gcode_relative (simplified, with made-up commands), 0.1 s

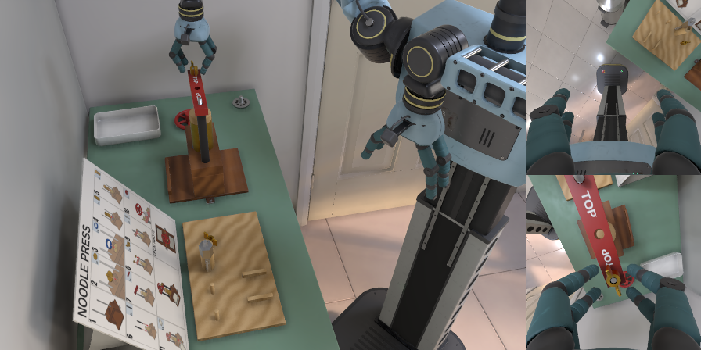R 223 -671 340, 6 0 -100, 64 -77 4, 36, tips 18 -27 131, 19 26 131, -19 26 131, -19 -26 131. L 285 -14 472, 0 0 -100, 0 -100 0, 112, tips 19 66 131, 19 -66 131, -19 -66 131, -19 66 131. Base. Camera 906 263 1083, -50 -50 -71, -71 70 1

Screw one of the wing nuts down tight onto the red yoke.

T1 G91 G1 X0.3 Y0.5 Z-0.1 A-0.7 B0.0 C11.7 S36.2
